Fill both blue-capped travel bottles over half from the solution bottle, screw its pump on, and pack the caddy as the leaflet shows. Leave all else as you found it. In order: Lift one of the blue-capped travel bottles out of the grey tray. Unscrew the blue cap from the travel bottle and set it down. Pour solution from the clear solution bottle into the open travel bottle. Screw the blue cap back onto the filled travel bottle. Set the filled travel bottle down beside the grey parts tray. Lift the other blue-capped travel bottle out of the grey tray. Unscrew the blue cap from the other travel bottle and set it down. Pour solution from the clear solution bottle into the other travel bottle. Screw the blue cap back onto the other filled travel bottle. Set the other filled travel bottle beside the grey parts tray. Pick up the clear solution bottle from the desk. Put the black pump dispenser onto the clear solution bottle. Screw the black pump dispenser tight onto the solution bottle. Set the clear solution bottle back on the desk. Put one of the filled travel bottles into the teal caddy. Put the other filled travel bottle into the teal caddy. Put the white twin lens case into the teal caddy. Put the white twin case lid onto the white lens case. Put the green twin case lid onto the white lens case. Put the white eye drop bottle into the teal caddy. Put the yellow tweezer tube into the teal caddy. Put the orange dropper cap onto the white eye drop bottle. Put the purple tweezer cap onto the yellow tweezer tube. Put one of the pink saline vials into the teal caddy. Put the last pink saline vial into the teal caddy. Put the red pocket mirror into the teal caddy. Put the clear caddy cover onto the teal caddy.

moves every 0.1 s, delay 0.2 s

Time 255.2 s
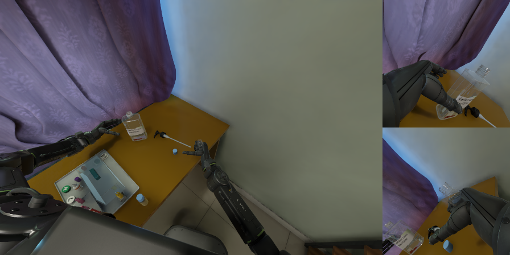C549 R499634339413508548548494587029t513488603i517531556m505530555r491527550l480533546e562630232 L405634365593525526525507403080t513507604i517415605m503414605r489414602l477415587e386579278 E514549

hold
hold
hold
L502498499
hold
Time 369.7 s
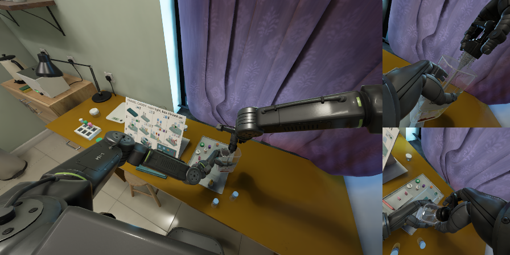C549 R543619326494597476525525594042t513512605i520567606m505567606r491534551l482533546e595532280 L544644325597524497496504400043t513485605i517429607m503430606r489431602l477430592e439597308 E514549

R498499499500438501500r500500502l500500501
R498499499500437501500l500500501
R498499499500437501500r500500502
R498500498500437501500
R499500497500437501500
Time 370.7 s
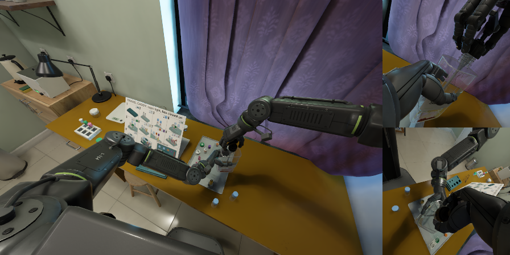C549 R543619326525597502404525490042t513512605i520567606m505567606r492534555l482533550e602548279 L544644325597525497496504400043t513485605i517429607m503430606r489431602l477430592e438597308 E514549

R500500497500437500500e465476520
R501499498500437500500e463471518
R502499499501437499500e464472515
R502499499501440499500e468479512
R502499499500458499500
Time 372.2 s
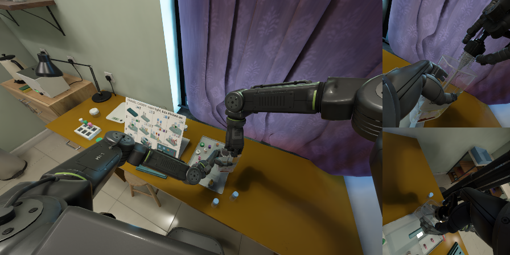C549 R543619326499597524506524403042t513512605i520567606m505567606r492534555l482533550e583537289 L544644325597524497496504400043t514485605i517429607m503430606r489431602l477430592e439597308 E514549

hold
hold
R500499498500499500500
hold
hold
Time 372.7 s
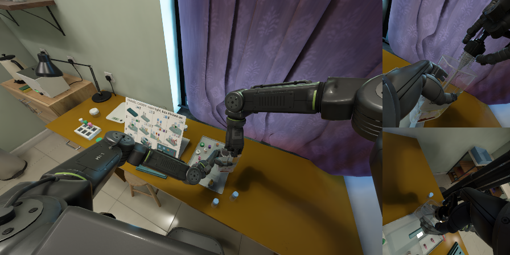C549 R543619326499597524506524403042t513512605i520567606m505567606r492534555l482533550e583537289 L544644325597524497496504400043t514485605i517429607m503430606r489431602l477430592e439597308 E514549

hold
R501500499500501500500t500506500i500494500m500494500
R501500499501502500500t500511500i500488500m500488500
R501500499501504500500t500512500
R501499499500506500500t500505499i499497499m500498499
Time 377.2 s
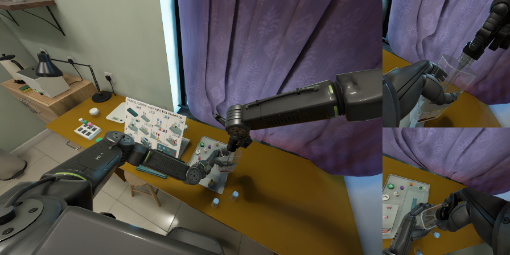C549 R543620326482597484576524561033t513517604i521562605m505562605r492535547l482535543e585528285 L544644325597524497496504400043t514485605i517429607m503430606r489431602l477430592e439597308 E514549

R499499499500436501500e530516484
R498499498500437501500m501500500r500500502
R498500498500437501500l500500502
R498499499500437501500r500500502
R498499499500436501500
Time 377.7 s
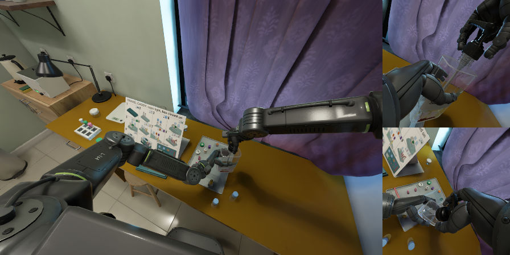C549 R543620326506597475482526595042t513512604i520567605m505567606r492534553l482533548e600535277 L544644325597524497496504400043t513485605i517429607m503430606r489431602l477430592e438597308 E514549

R498499499500437501500
R498500498499436501500r500499501
R499500497499436501500e499528507
R499499497499436501500
R499499497499436501500
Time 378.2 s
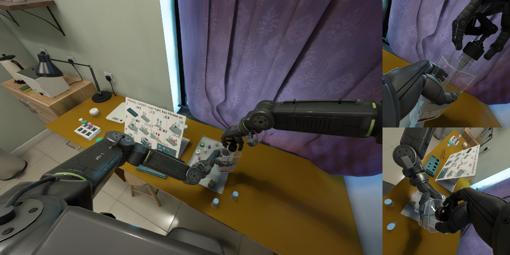C549 R543620326524596488416527547042t513512604i520567605m506567606r492534555l482533550e603541276 L544644325597524497496504400043t513485605i517429607m503430606r489431602l477430592e439597308 E514549

R499500497499436501500e482515516
R499500497499436500500e477506518
R500500497500436500500e471490520
R500499497500436500500e465476520
R501498498500436500500e462469518
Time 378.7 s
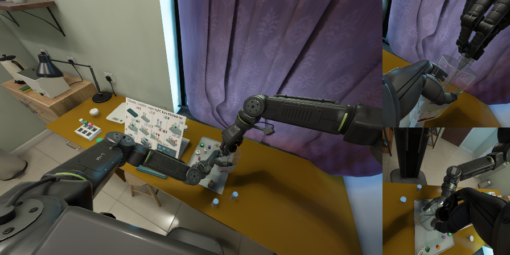C549 R543621326523597511414525456042t513512604i520567605m506567606r492533555l482533550e599550282 L544645325597525497496504400043t514485605i517429607m503430606r489431602l477430592e439598308 E514549

R502498498499436499500e461471516
R502498499499439499500e467479512
R502499499500458499500
R501499499500478499500
hold
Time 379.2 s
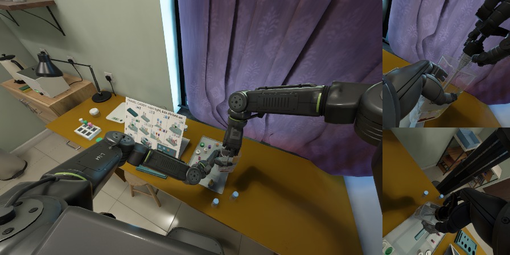C549 R543620326504597524488524404042t513512604i520567605m506567606r492533555l482533550e584539288 L544644325597524497496504400043t514485605i517429607m503430606r489431602l477430592e439597308 E514549

hold
hold
hold
hold
hold
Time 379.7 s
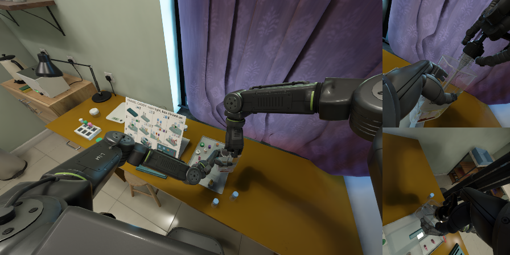C549 R543620326499597524507524403042t513512604i520567605m506567606r492533555l482533550e582538289 L544644325597524497496504400043t514485605i517429607m503430606r489431602l477430592e439597308 E514549

hold
hold
hold
hold
hold
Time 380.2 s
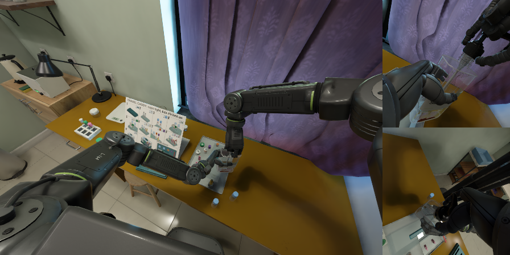C549 R543620326500597524507524403042t513512604i520567605m506567606r492533555l482533550e582538289 L544644325597524497496504400043t514485605i517429607m503430606r489431602l477430592e439597308 E514549

hold
hold
hold
R501500499500501500500t500501500i500499500m500498500
R501500499500502500500t500507500i500493500m500493500
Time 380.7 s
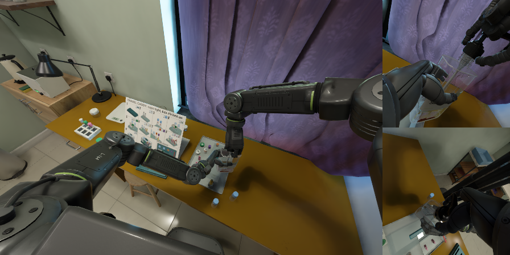C549 R543620326500597524507524403042t513512604i520567605m506567606r492533555l482533550e582538289 L544644325597524497496504400043t514485605i517429607m503430606r489431602l477430592e439597308 E514549

R501500499500504500500t500512500i500488500m500488500
R501500499500506500500t500502500i500499500m500498500
R500500499501512500500t500505498i500499499m500498498r500501499l500500499e501500500
R499500499501520500500t501512497i499497498m499495497r500500497l500500498
R499499499501536500500i499495499e508499496
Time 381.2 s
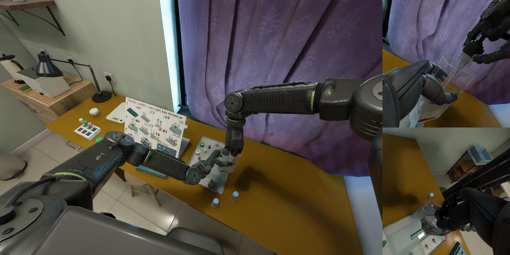C549 R543620326501597524503524403030t513518605i520560606m506560606r492533555l482533550e582538289 L544644325597524497496504400043t514485605i517429607m503430606r489431602l477430592e439597308 E514549

R499499499501552500500r500500498l501500498
R499499500501562500500t502512498i500493499m500492498r500500498l501501498
R498499500501565500500t502513497i500492499m500491498r500500498e528509487
R499500500501566500500r500500498l500500498e531513485
R499500500501567501500t502514497r500500498l500500498
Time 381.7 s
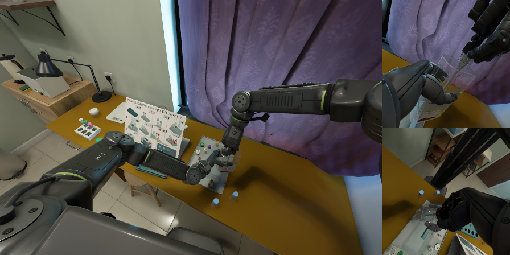C549 R543620326515597521449526418027t512520604i520560605m505561605r492534552l483533547e587537287 L544644325597524497496504400043t514485605i517429607m503430606r489431602l477430592e439597308 E514549

R500500501501567501500r500500498
R500499501502566500500e517490485
R500499501502566500500e515494487
R499499500501566500500t502514496i498493498r499501499l500501499e515500488
R500499500501566500500e512503491
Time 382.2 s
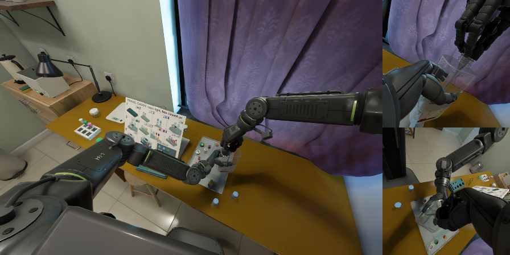C549 R543621326527596499404527501027t512520604i521560605m505560605r492533549l482533544e598537280 L544644325597524497496504400043t514485605i517429607m503430606r489431602l477430592e438597308 E514549

R500500500501567500500e505500496
R500499501502567500500
R500499501502567500500r500501499l500501499
R501499500502567500500e487496509
R501500499501567499500
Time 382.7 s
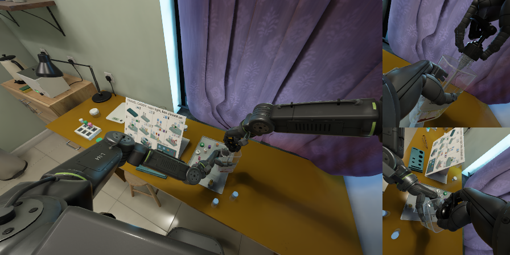C549 R543621326514596477450527582027t512520604i520560605m505560605r491534548l482534544e602537277 L544644325597525497496504400043t514485605i517429607m503430606r489431602l477430592e438597308 E514549

R502500499501567499500
R501499498501567499500e475498517
R502499498500567499500e471496518
R501499497500566499500e465489518
R500500496500566499500e461485517
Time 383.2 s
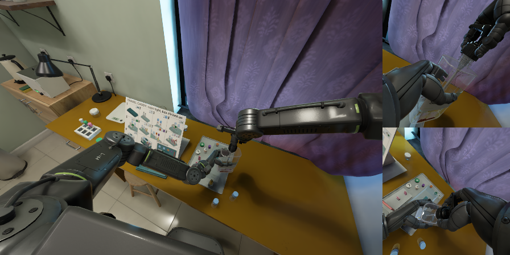C549 R543621326489597477544525586027t512520604i520560605m505560605r491535547l482535543e596536281 L544644325597525497496504400043t514485605i517429607m503430606r489431602l477430592e439597308 E514549

R500500496500563498500e465488514
R500499497500545498500e477495509
hold
hold
hold
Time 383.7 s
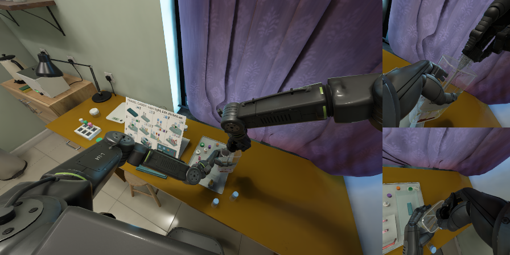C549 R544621326476597497596524513027t512520604i520560605m505560605r491535547l482535543e582531288 L544644325597524497496504400043t514485605i517429607m503430606r489431602l477430592e439597308 E514549

hold
hold
Rt502513497m500493498r500501499
R500499499499498501500t501506498i500497499m500496499r500501500
R500499499499494501500t500499500i500501500m500500501r500499500
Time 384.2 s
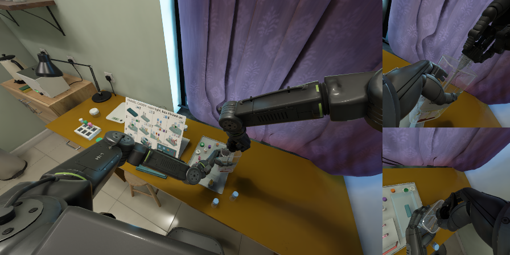C549 R543621326477597497597523510027t512520604i520560605m505560605r491535547l482535543e581531288 L544644325597525497496504400043t514485605i517429607m503430606r489431602l477430592e439597308 E514549

R500499499499477501500m500501500r500499500
R499499500500458501500t500499500i500502500m500502500e510495494
R499499500500444501500t500499500i500502500m500502499
R498499499500439501500t499497500i500503500m500503500e524501488
R499499499500437501500t499495500i500505500m500504500r500499502l500499501
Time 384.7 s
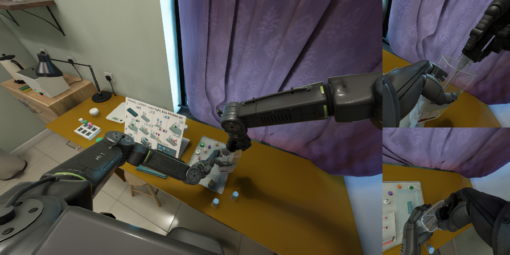C549 R543621326477597490591525533031t513518604i520561605m505562605r492535547l482535543e583531286 L544644325597524497496504400043t514485605i517429607m503430606r489431602l477430592e439597308 E514549

R498499499500437501500r500499505l501498504e535517484
R498499499500437501500t500497500l500499503
R498499499500437501500l501498503
R498499499500437501500r500500502l500499504
R498499498500437501500
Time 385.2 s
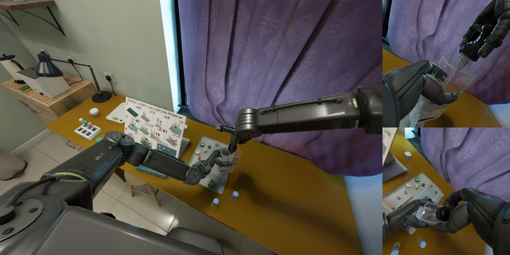C549 R543621326494596474526526593041t512513604i520567605m505566605r492534551l482534546e595533281 L544644325597524497496504400043t514485605i517429607m503430606r489431602l477430592e439597308 E514549

R498500498500437502500r500500502
R498500498500437502500r500500502
R499499499500437502500e507522500
R498499498500437502500r500500501
R498499497500437502500r500500501
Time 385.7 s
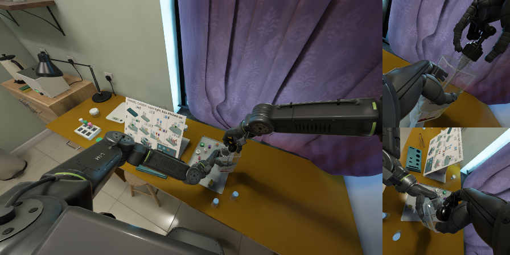C549 R543621326517596479438527574041t512512604i520567605m505566605r492534554l482533550e602537277 L544644325597524497496504400043t514485605i517429607m503430606r489431602l477430592e439597308 E514549

R499500497500436502500e494525509
R499500497500436501500
R499499497499436501500e481512516
R499499497499437501500e477506518
R500499497500437501500e472491519
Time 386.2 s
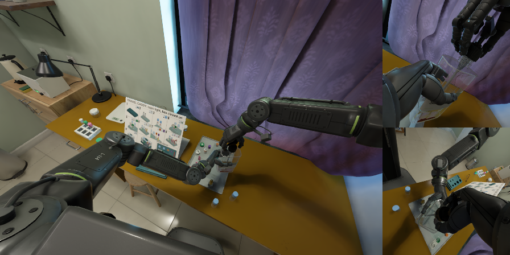C549 R543621326525597504405525481041t512512604i520567605m505566605r492534555l482533550e600549280 L544644325597525497496504400043t514485605i517429607m503430606r489431602l477430592e438597308 E514549

R500499497500437501500e466479520
R501499498500436500500e463472518
R502499499500436500500e464474515
R502499499500440500500e468479512
R502499499500458499500
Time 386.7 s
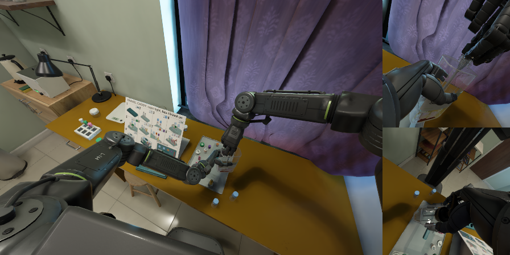C549 R543621325511597521453524415041t512512604i520567605m505566605r492534555l482533550e590544286 L544644325597524497496504400043t514485605i517429607m503430606r489431602l477430592e438597308 E514549

R501499499500479499500
hold
hold
hold
hold
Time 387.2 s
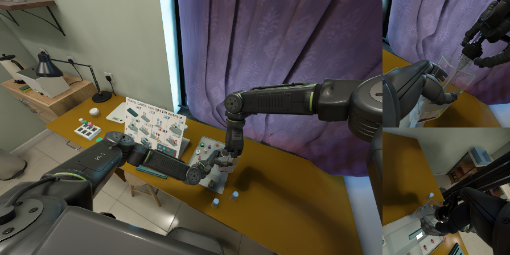C549 R543621326499597523506523403041t512512604i520567605m505566605r492534555l482533550e582538289 L544644325597524497496504400043t514485605i517429607m503430606r489431602l477430592e439597308 E514549

hold
hold
hold
hold
hold
